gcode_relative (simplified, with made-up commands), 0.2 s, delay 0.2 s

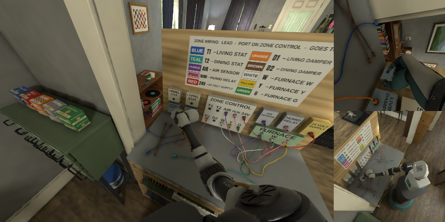R 611 -379 977, 48 -49 -73, 71 70 1, 18, tips 15 24 124, 15 70 125, 6 43 74, -10 41 65, -22 40 58. Base. Head -25 39. Camera 70 -41 1556, 70 -32 -63, -42 -91 0

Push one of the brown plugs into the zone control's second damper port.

G91 G1 X2.4 Y28.7 Z-14.9 A0.3 B0.4 C-2.6 S17.3
